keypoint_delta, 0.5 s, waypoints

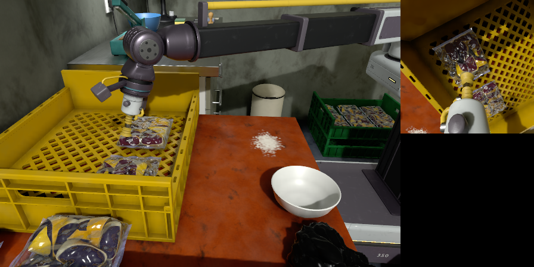R -165 312 520, -28 95 -15, -93 -22 30, 40. Camera 462, 0 51 86, 100 1 0

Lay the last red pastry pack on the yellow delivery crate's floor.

R552444528452485474460467478
